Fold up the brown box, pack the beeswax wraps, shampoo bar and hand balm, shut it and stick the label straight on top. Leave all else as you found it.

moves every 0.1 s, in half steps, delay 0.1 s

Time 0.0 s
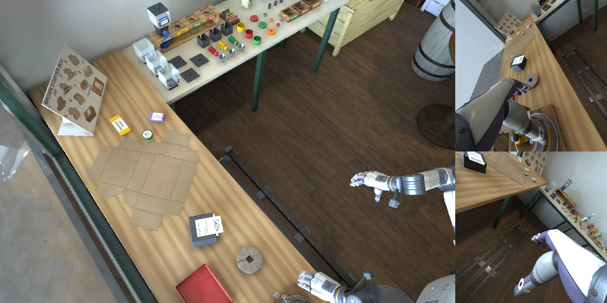C560 R649813379500600500424500565096t515488623i521606624m504606625r487607622l472604602e738802388 L584813286500600500576500435096t515512623i521394624m504394625r487393622l472396602e599809199

hold
R500498500 L500498500
R500490500e500490500 L500490500e500490500
R500478500e500478500 L500478500e500478500
R500466500e500464500 L500466500e500464500
R500456500e500458500 L500456500e500458500
R500448500e498452499 L500448500e501452503
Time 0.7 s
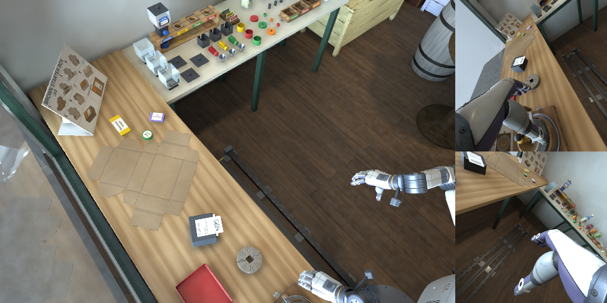C560 R649809379500600500424500565096t515488623i521606624m504606625r487607622l472604602e738798388 L584809286500600500576500435096t515512623i521394624m504394625r487393622l472396602e599805200

R500446500e498450499 L500444500e500452504
R500448500e498450499 L500448500e501452503
R500450500e500452500 L500452500e500452500
R500454500e500454500 L500456500e501454498
R500458500e502456501 L500458500e501456498
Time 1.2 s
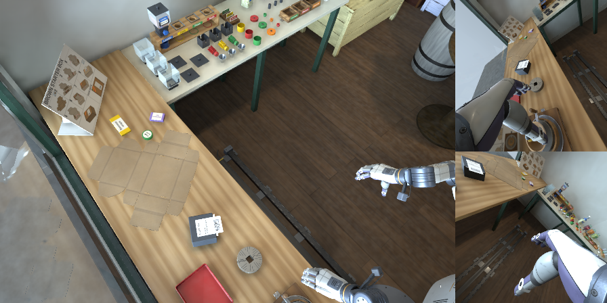C560 R649796379500600500424500565096t515488623i521606624m504606625r487607622l472604602e737786388 L584796286500600500576500435096t515512623i521394624m504394625r487393622l472396602e599793200

R500458500e500458500 L500458500e500458500
R500458500e500458500 L500456500e500458500
R500458500e500458500 L500458500e500458500
R500460500e500458500 L500460500e500458500
R500458500e500458500 L500458500e500458500
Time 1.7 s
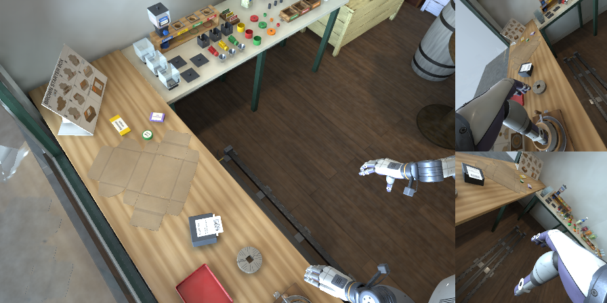C560 R649785379500600500424500565096t515488623i521606624m504606625r487607622l472604602e737775388 L584785286500600500576500435096t515512623i521394624m504394625r487393622l472396602e599782200

R500458500e500458500 L500458500e500458500
R500456500e500458500 L500458500e500458500
R500456500e500458500 L500458500e500458500
R500460500e500458500 L500460500e500458500
R500460500e500458500 L500458500e500458500
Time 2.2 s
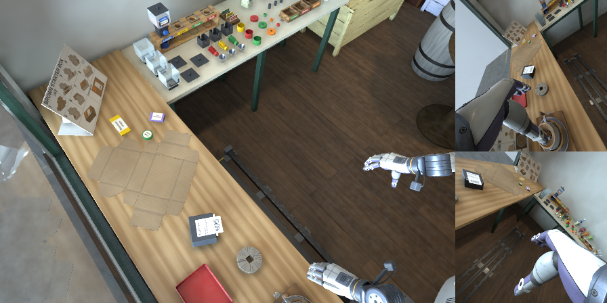C560 R649775379500600500424500565096t515488623i521606624m504606625r487607622l472604602e737765388 L584775286500600500576500435096t515512623i521394624m504394625r487393622l472396602e599772200

R500460500e502460501 L500460500e500458500
R500458500e500458500 L500458500e500458500
R500458500e500458500 L500458500e500458500
R500460500e500458500 L500458500e500458500
R500466500e502462501 L500466500e499462497
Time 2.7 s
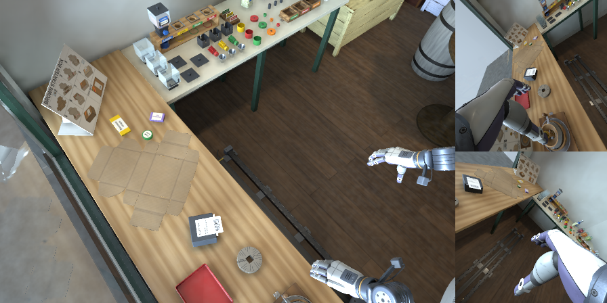C560 R649765379500600500424500565096t515488623i521606624m504606625r487607622l472604602e737754388 L584764286500600500576500435096t515512623i521394624m504394625r487393622l472396602e599761200

R500476500e502470504 L500478500e499470494
L500490500
hold
hold
hold
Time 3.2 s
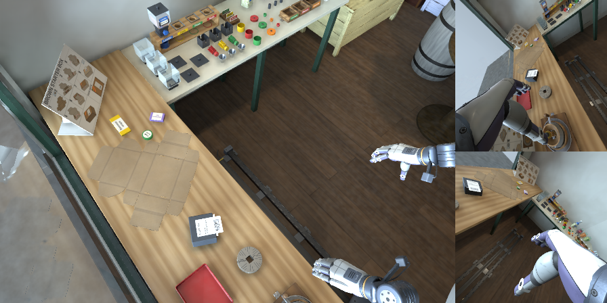C560 R649760378500600500424500565096t515488623i521606624m504606625r487607622l472604602e738749389 L584759286500600500576500435096t515512623i521394624m504394625r487393622l472396602e599755199

hold
hold
R500494500 L500494500
R500486500e501486498 L500486500e500486500
R500476500e501474498 L500476500e501474498
R500464500e500464500 L500464500e501464498
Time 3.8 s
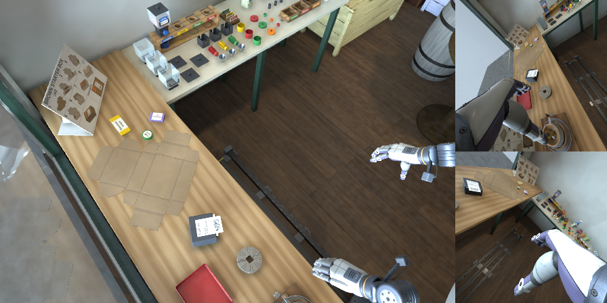C560 R649758379500600500424500565096t515488623i521606624m504606625r487607622l472604602e737748388 L584758286500600500576500435096t515512623i521394624m504394625r487393622l472396602e599754200

R501454498e498458499 L501456498e499458502
R500444500e498450499 L500444500e500452504
R500446500e498450499 L500446500e501450503
R500454500e500454500 L500452500e500454500
R500456500e500454500 L500456500e501454498
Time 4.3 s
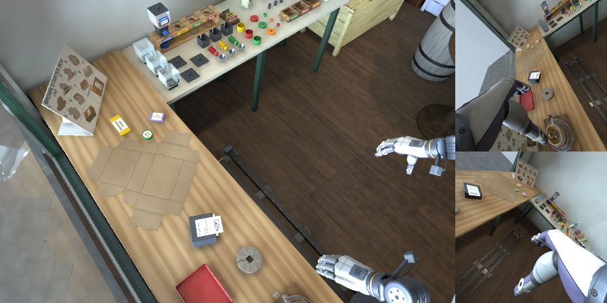C560 R649747379500600500424500565096t515488623i521606624m504606625r487607622l472604602e737737388 L584747286500600500576500435096t515512623i521394624m504394625r487393622l472396602e599744200

R500456500e500454500 L500456500e500456500
R500454500e500454500 L500454500e500454500
R500452500e500454500 L500452500e500454500
R500454500e500456500 L500456500e500454500
R500456500e500456500 L500456500e500456500
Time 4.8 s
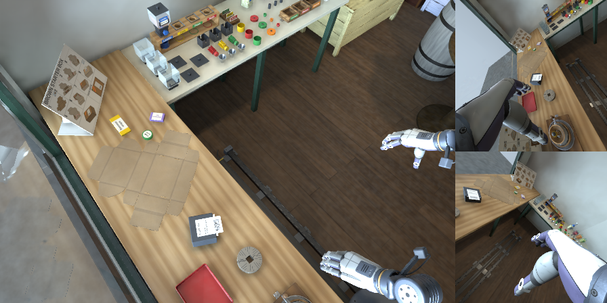C560 R649735379500600500424500565096t515488623i521606624m504606625r487607622l472604602e737725388 L584735286500600500576500435096t515512623i521394624m504394625r487393622l472396602e599732200

R500458500e500456500 L500458500e500456500
R500456500e500456500 L500456500e500456500
R500458500e500456500 L500458500e500456500
R500458500e500456500 L500456500e500456500
R500458500e500456500 L500458500e500456500
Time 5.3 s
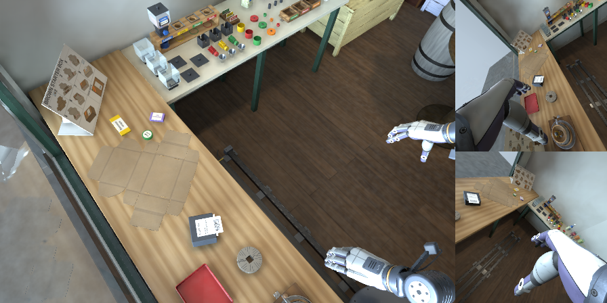C560 R649724379500600500424500565096t515488623i521606624m504606625r487607622l472604602e737714388 L584724286500600500576500435096t515512623i521394624m504394625r487393622l472396602e599721200

R500454500e500456500 L500456500e500456500
R500454500e500456500 L500456500e500456500
R500454500e500456500 L500454500e500456500
R500458500e500456500 L500456500e500456500
R500460500e502458501 L500458500e500458500
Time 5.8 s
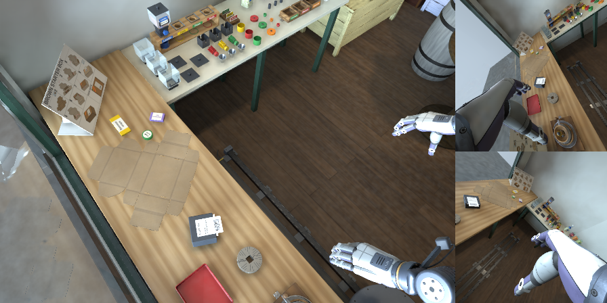C560 R649713379500600500424500565096t515488623i521606624m504606625r487607622l472604602e737703388 L584713286500600500576500435096t515512623i521394624m504394625r487393622l472396602e599710200

R500464500e502460501 L500464500e499460497
R500472500e503466502 L500474500e500466496
R500486500 L500486500e500480496
hold
hold
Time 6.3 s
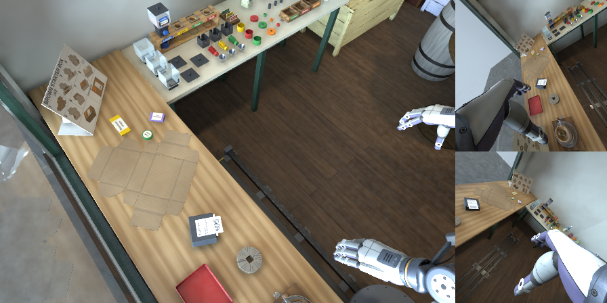C560 R649706378500600500424500565096t515488623i521606624m504606625r487607622l472604602e738695388 L584705286500600500576500435096t515512623i521394624m504394625r487393622l472396602e599701199

hold
hold
hold
hold
B501500501
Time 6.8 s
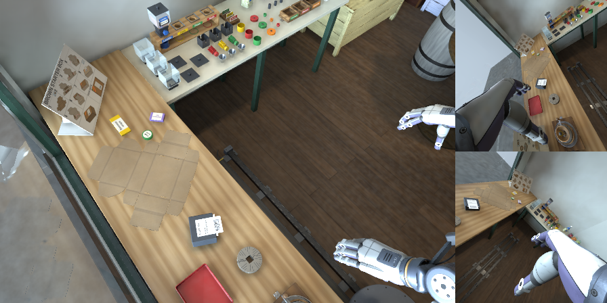C560 R649706379500600500424500565096t515488623i521606624m504606625r487607622l472604602e738695388 L584705286500600500576500435096t515512623i521394624m504394625r487393622l472396602e599701199

B504499503
B507498506
B511498508
B514498511
B517496513
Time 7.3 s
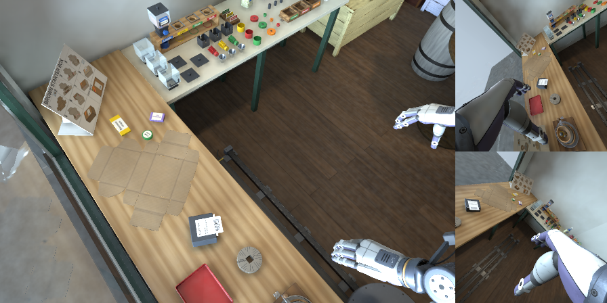C560 R645706380500600500423500564096t515488623i521606624m504606625r487607622l472604602e734695390 L581705286500600500577500437096t515512623i521394624m504394625r487393622l472396602e598701200

R497500501 B519495515
B522495517
B526494520
B529492522
B532491524
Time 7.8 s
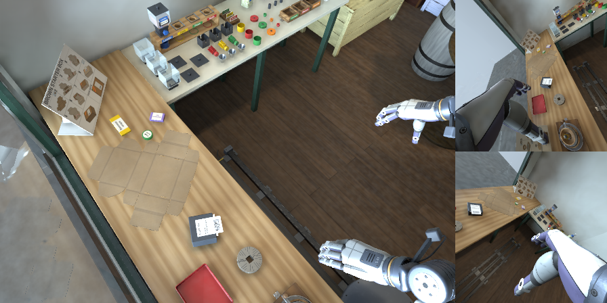C560 R630705383500600500419500559096t515488623i521606624m504606625r487607622l472604602e720695399 L573705286500600500581500442096t515512623i521394624m504394625r487393622l472396602e595701201

B535490526
B538488528
B541486530
B544484532
B546482534
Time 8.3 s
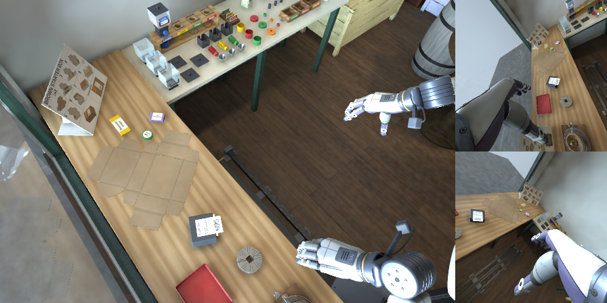C560 R606705390500600500414500550096t515488623i521606624m504606625r487607622l472604602e695695414 L559705287500600500587500450096t515512623i521394624m504394625r487393622l472396602e590701205

B549480536
B551477537
B553474538
B555472540
B557470541
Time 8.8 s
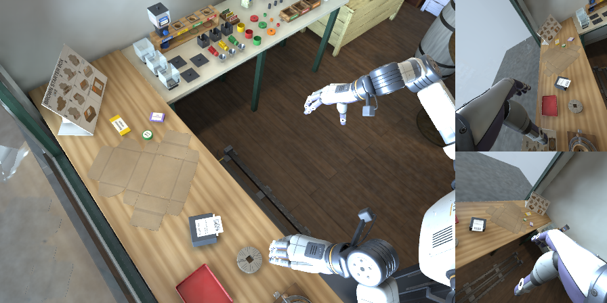C560 R575706398500600500408500538096t515488623i521606624m504606625r487607622l472604602e661695433 L542705290500600500592500462096t515512623i521394624m504394625r487393622l472396602e584701212

B558466543
B559463544
B559461544
B560457545
B560453547
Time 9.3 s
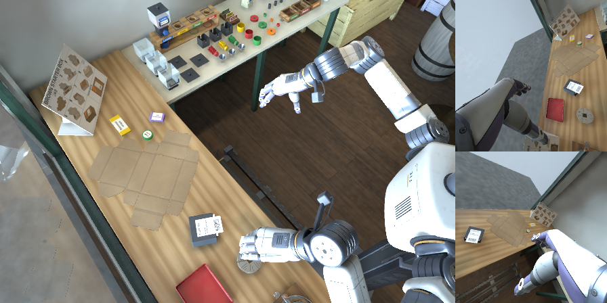C560 R540706408500600500403500524096t515488623i521606624m504606625r487607622l472604602e619695454 L524705295500600500597500477096t515512623i521394624m504394625r487393622l472396602e577701224

B560451547
B559449547
B558446548
B557443549
B554442548
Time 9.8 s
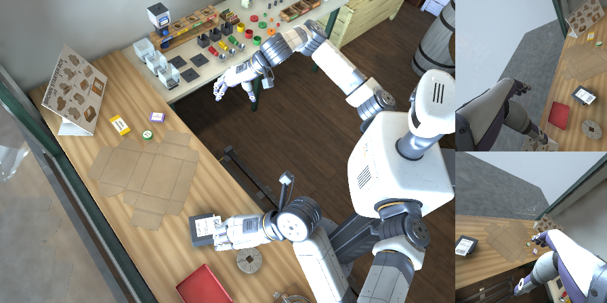C560 R504706417500600500400500507096t515488623i521606624m504606625r487607622l472604602e574695476 L507705303500600500600500494096t515512623i521394624m504394625r487393622l472396602e572701241

B552439548
B549438547
B548436547
B545436547
B542436547
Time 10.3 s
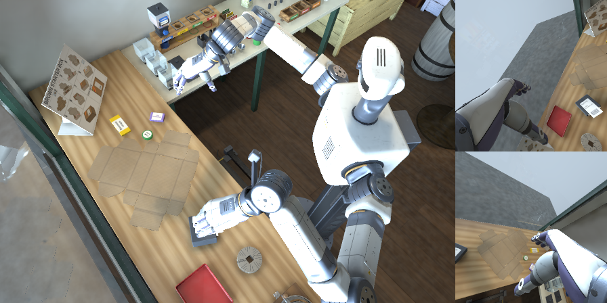C560 R472706425500600500401500489096t515488623i521606624m504606625r487607622l472604602e530695495 L495705314500600500599500511096t515512623i521394624m504394625r487393622l472396602e568701263

B539435547
B535435545
B532436544
B530436544
B527438543
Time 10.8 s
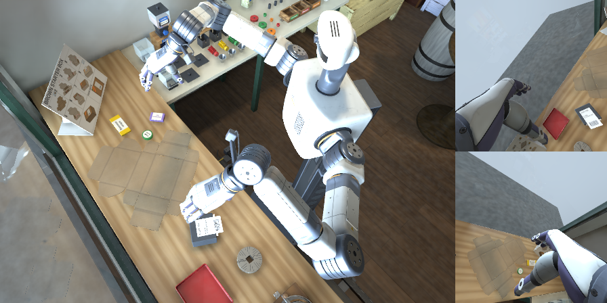C560 R446706431500600500404500473096t515488623i521606624m504606625r487607622l472604602e491695509 L486705325500600500596500527096t515512623i521394624m504394625r487393622l472396602e566701288

B524439542
B521441540
B519443539
L504500498 B516445538
B513448536
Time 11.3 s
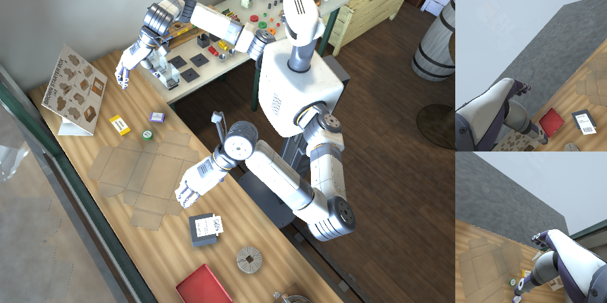C560 R426706435500600500409500459096t515488623i521606624m504606625r487607622l472604602e458695519 L482705337500600500591500541096t515512623i521394624m504394625r487393622l472396602e566701311

B512451534
B510454532
B508456531
B506459530
B505463527
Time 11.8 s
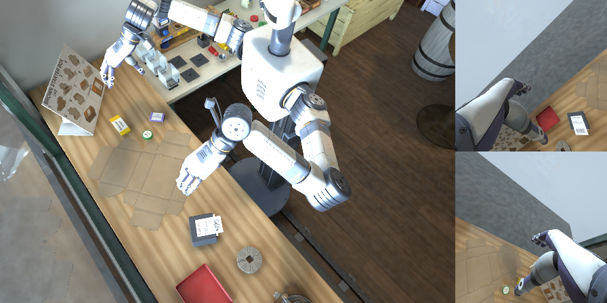C560 R414706438500600500414500449096t515488623i521606624m504606625r487607622l472604602e435695525 L481705347500600500586500552096t515512623i521394624m504394625r487393622l472396602e568701332

B504466525
B503469522
B502472521
B502475518
B501479516
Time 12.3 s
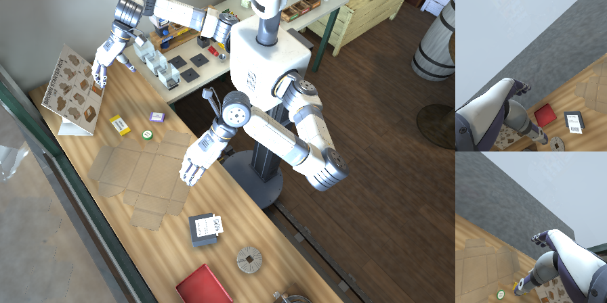C560 R407706439500600500419500441096t515488623i521606624m504606625r487607622l472604602e420695527 L482705354500600500581500559096t515512623i521394624m504394625r487393622l472396602e569701347

B500482514
B500485512
B500488509
B500491507
B500495504
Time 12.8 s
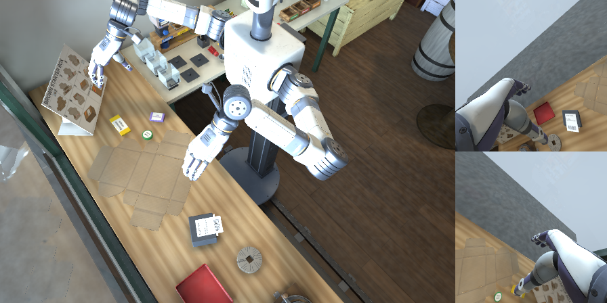C560 R405706440500600500422500438096t515488623i521606624m504606625r487607622l472604602e413695529 L483705358500600500578500562096t515512623i521394624m504394625r487393622l472396602e570701355

hold
hold
hold
hold
hold
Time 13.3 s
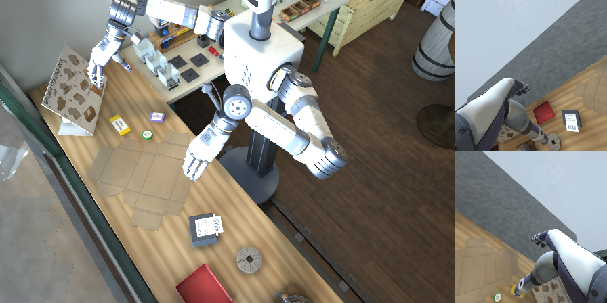C560 R404706439500600500422500438096t515488623i521606624m504606625r487607622l472604602e412695529 L483705358500600500578500563096t515512623i521394624m504394625r487393622l472396602e571701357

hold
hold
R501502498498500499500
R506504490494500494500
R514508481490500486500
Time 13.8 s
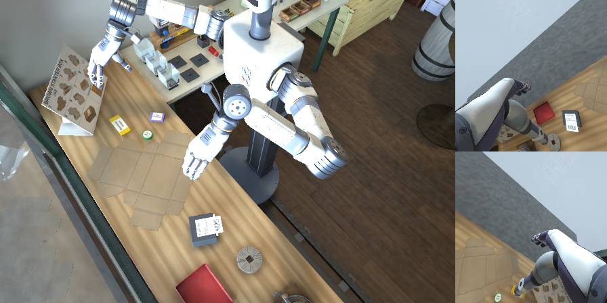C560 R404706439501600499422500438096t515488623i521606624m504606625r487607622l472604602e412695529 L483705358500600500578500563096t515512623i521394624m504394625r487393622l472396602e571701357

R521514471483502478500
R527516460477504469500
R535518451470504457500e492528497
R544514445466506445500e492532497
R552508440463510434500e490540496
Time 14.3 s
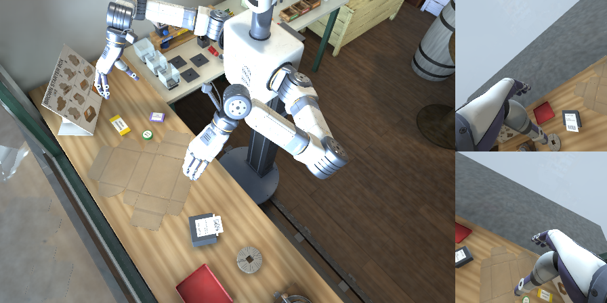C560 R412709429526595481422509439096t515488623i521606624m504606625r487607622l472604602e410700527 L483705358500600500578500563096t515512623i521394624m504394625r487393622l472396602e571701357

R557498436461514423500e490550494
R558486435458516412500e490558494
R553472439460520399500e492564495
R545454443461520386500e493570496
R530440453463520375500
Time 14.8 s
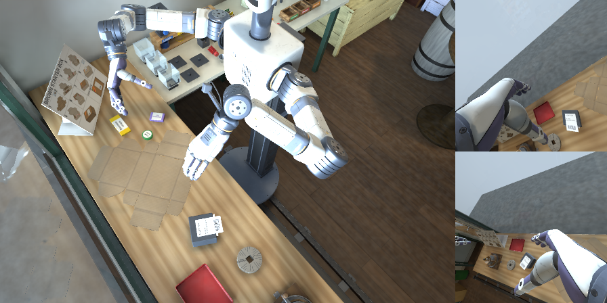C560 R428704413575543449434545440096t515488623i521606624m504606625r487607622l472604602e408712525 L483705358500600500578500563096t515512623i521394624m504394625r487393622l472396602e571701357

R510428461467518365500
R486424470470514356500
R456426479472510350500
R424440490474506342500
R394462499476504336500
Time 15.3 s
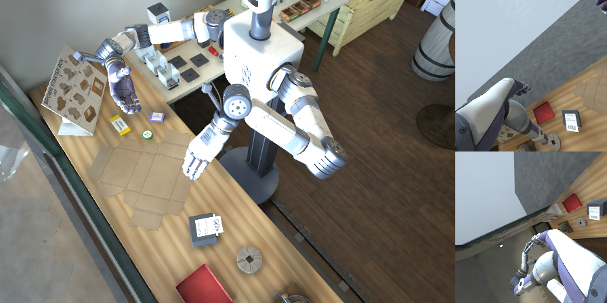C560 R425682404553439441503571429096t515488623i521606624m504606625r487607622l472604602e408732522 L483705358500600500578500563096t515512623i521394624m504394625r487393622l472396602e571701357

R365500507476502331500
R343544512476502331500
R328596514478506337500
R325646515481514343500
R331694516485524351500e566604473
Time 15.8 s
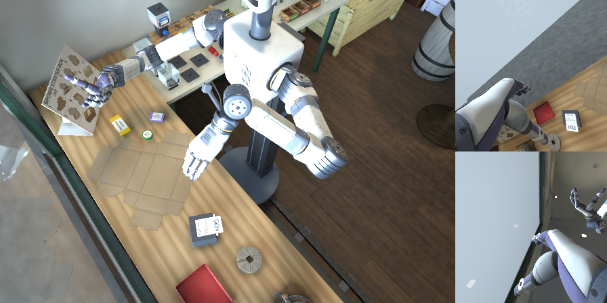C560 R384690407441432456560500420096t515488623i521606624m504606625r487607622l472604602e416758518 L483705358500600500578500563096t515512623i521394624m504394625r487393622l472396602e571701357

R349734523493534365500e576600463
R374770531501540378500e584594456
R402806547509546380500e592586456
R435824570514548384500e592576459
R469814594514544388500e585564473
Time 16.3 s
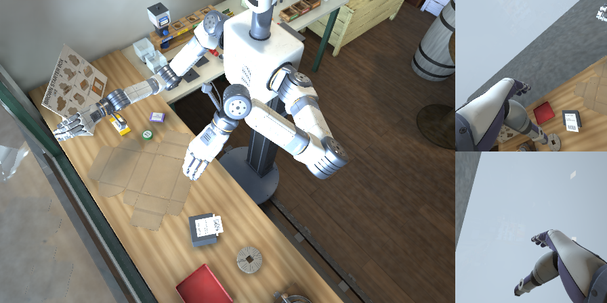C560 R350758416405528485502458409096t515488623i521606624m504606625r487607622l472604602e434781510 L483705358500600500578500563096t515512623i521394624m504394625r487393622l472396602e571701357

R497772609505536399500e568550493
R509716617492534412500e550536510
R511664618480532426500e534526524
R506620610475532439500e523520531
R503586601473528450500e514514535
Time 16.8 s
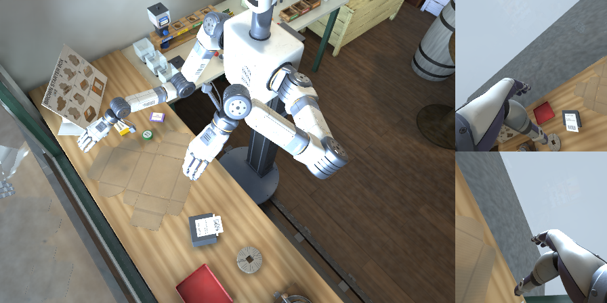C560 R351818444452588503448475418096t515488623i521606624m504606625r487607622l472604602e450793510 L483705358500600500578500563096t515512623i521394624m504394625r487393622l472396602e571701357

R499560587473526460500
R499540577475524468500
R498528563480520476500
R498518548485514483500
R498512534489510488500
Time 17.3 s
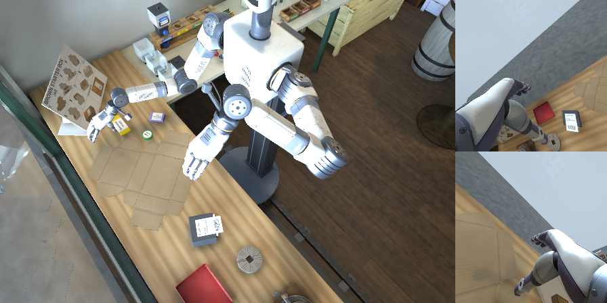C560 R352831463480598490426478436096t515488623i521606624m504606625r487607622l472604602e452796518 L483705358500600500578500563096t515512623i521394624m504394625r487393622l472396602e571701357

R498506518494506494500
R498502506
hold
R500500500500500500500
hold
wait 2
